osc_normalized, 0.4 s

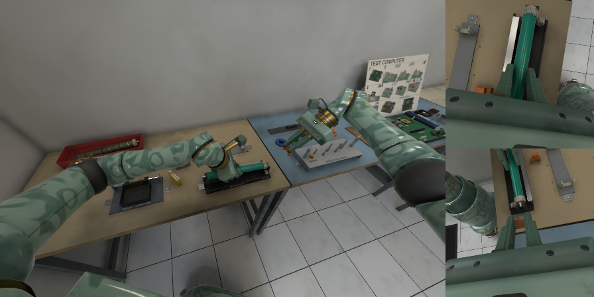R 596 -135 123, -33 63 -70, 88 47 0, 17. L 504 34 59, 40 -41 -82, -87 -45 -20, 23. Base. Head 12 46. Camera 172 17 509, 68 14 -72, 21 -98 0

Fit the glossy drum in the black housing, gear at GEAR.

[0.000, 0.000, 0.000, 0.000, 0.000, 0.000, 1.00, 0.003, -0.003, -0.049, -0.059, -0.024, 0.009, 1.00, 0.000, 0.000, 0.000, 0.000, 0.000]
